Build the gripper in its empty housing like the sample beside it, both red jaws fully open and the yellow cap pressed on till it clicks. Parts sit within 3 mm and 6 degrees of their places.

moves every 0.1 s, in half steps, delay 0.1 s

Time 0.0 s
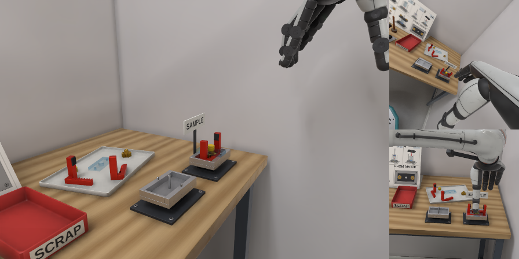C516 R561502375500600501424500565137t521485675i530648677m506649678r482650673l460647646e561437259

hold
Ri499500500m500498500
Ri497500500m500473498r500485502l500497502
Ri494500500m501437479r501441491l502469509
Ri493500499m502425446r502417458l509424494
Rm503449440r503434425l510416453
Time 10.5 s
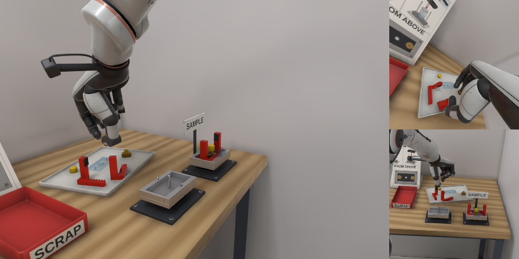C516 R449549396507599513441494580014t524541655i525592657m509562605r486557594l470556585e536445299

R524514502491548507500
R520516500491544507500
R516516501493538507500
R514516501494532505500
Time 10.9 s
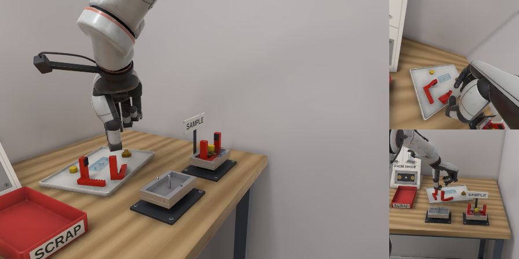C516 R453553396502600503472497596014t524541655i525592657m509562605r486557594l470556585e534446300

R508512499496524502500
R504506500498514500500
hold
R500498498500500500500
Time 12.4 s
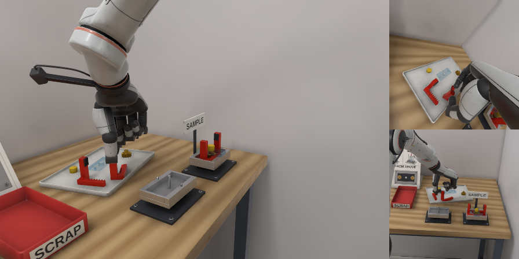C516 R452561396501600499486501599014t524541655i525592657m509562605r486557594l470556585e530449303

R502506498
hold
R502498500
hold
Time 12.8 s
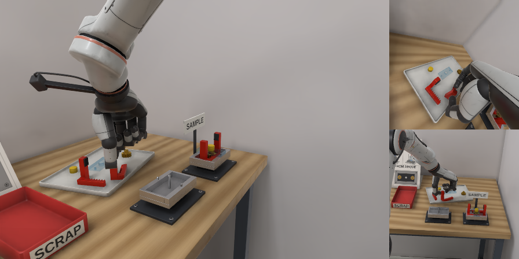C516 R452562396501600500486501599014t524541655i525592657m509562605r486557594l470556585e530450303

hold
Rt500504500i500495500
hold
Rt500504500i501495500
Rt500503500i501495500
Ri501495500
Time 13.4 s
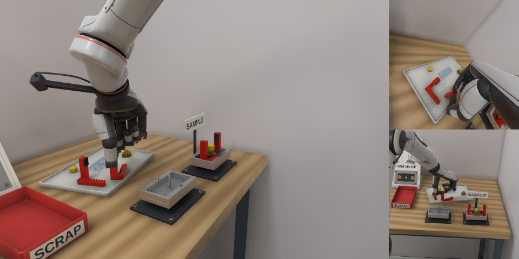C516 R452562396501600500486500599006t524546655i525586657m509561605r486557594l470556585e530450303

Rt500503500i500495500
Rt500503500i500494500
Rt500500499i500494500
Rt500501498i500498498
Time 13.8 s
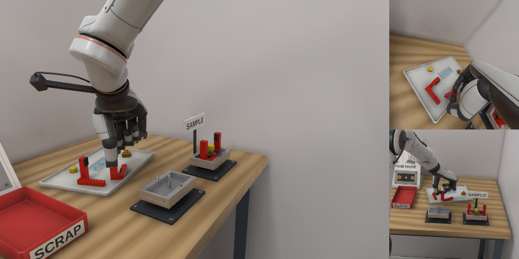C516 R452562396500600500486500599002t524548655i526581658m509561605r486557594l470556585e530450303

Rt501506497i501495496m500500497r500500496l501500497
Rt501511495i502492494m500500495l501501496
Rt501511496i502491495r500500496
Rt501511496i502490495m500500495r500500496l501501496
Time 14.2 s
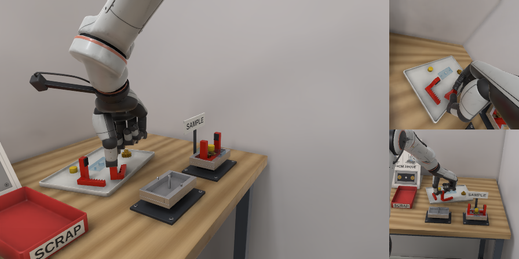C516 R452562396501600500486500599000t525549654i526580656m509561601r486557590l470556581e530450303

Rm500500496r500500496
Rm500500496r500501496l501501497
Rm500500496r500501496l500501497
Rm500500496r500501496l500501497
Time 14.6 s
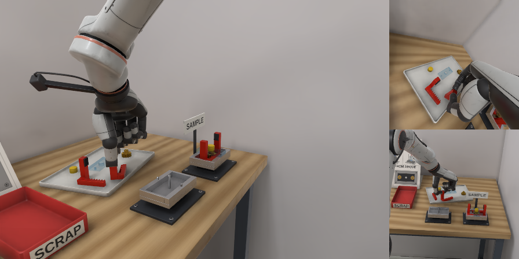C516 R452562396501600500486500599000t525549654i526580656m509562595r486558585l470558577e530450303

R502492500m500500496r500501496l500501497
R502478500500502502500m500501496l500501497
R509464491500508502500r499502498
R522452476500516500500m500502498r499502498
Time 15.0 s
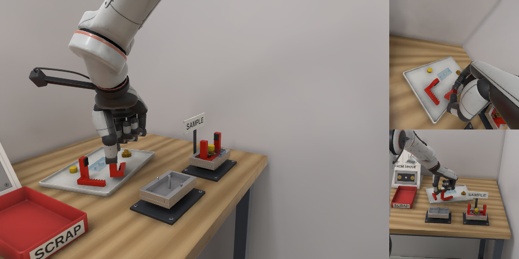C516 R453558395500600500489500599001t524549654i526580656m509563590r486559581l469559573e531448302

R539448459500528498500
R555452443500538498500
R564460432500544498500
R566468428498548498500
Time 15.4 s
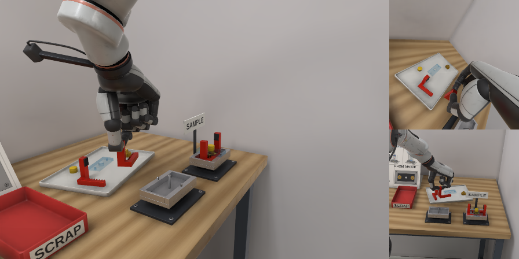C516 R464548384499600501516500599002t524549654i526580656m509564589r486560580l469559573e539442292

R566474428498548496500
R564480430498542496500
R559488439498534496500
R546498454498524496500
